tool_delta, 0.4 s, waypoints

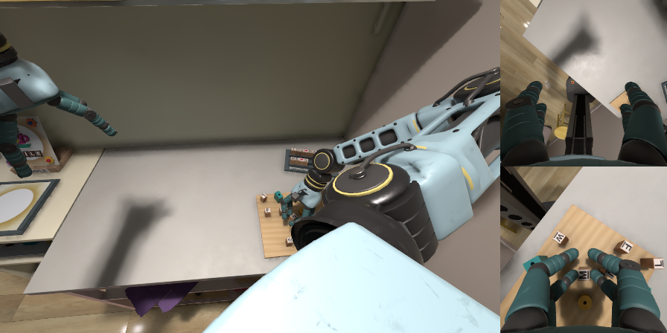R 134 589 291, -36 88 -31, -64 0 76, 12, tips 19 -14 131, 19 13 130, -19 16 132, -19 -16 132. L -320 233 255, 0 100 0, 68 0 74, 112, tips 19 66 131, 19 -66 131, -19 -66 131, -19 66 131. Base. Camera 1458, 0 76 65, 100 0 0

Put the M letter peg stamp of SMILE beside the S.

R485513454517500467502t500499500i500502500m500497499r500501500 L499500501500500500500 B500500500
